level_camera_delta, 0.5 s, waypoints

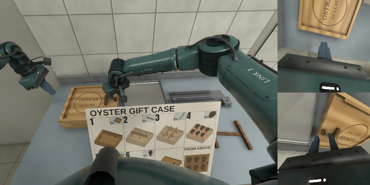R -117 469 435, -21 94 27, -80 -1 -60, 30. L -402 428 419, 25 97 2, 7 1 -100, 0. Base. Head -12 46. Camera 576, 0 72 70, 100 0 0

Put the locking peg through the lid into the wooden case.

R511452485500500500500 L511480469500500500501 B500500500 E499500
